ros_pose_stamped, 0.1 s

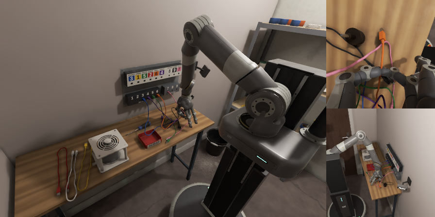R -56 -492 873, -6 0 -100, -14 99 1, 0, tips 0 -10 157, 30 99 175, 0 7 159, -30 97 176. Base. Camera 658 162 1562, -52 -66 -55, -81 58 7
pose: {position: {x: -0.0557, y: -0.4921, z: 0.8733}, orientation: {x: 0.069, y: -0.997, z: -0.002, w: 0.031}}
gripper: {position: 0.0000}
thumb: {thumb_x: 0.0000, thumb_y: -0.0100, thumb_z: 0.1569}
index: {index_x: 0.0303, index_y: 0.0989, index_z: 0.1747}
middle: {middle_x: 0.0000, middle_y: 0.0070, middle_z: 0.1588}
ring: {ring_x: -0.0303, ring_y: 0.0974, ring_z: 0.1756}
base: {forward: 0.0000, left: 0.0000, turn_left: 0.000}

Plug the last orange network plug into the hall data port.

pose: {position: {x: -0.0804, y: -0.4633, z: 0.8625}, orientation: {x: 0.057, y: -0.997, z: -0.002, w: 0.046}}
gripper: {position: 0.0004}
thumb: {thumb_x: 0.0000, thumb_y: 0.0078, thumb_z: 0.1444}
index: {index_x: 0.0303, index_y: 0.0958, index_z: 0.1760}
middle: {middle_x: 0.0000, middle_y: -0.0222, middle_z: 0.1362}
ring: {ring_x: -0.0303, ring_y: 0.0966, ring_z: 0.1755}
base: {forward: -0.0001, left: 0.0000, turn_left: -0.001}
